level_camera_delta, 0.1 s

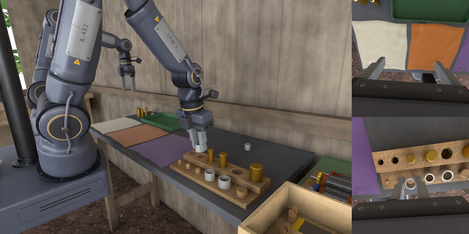R 59 260 602, 14 98 11, 62 0 -79, 25. L -272 125 1150, 0 100 0, 62 0 -79, 110. Base. Camera 359, -2 26 97, 100 6 0

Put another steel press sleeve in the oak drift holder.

R493525486500500500495 L500500500500500500500
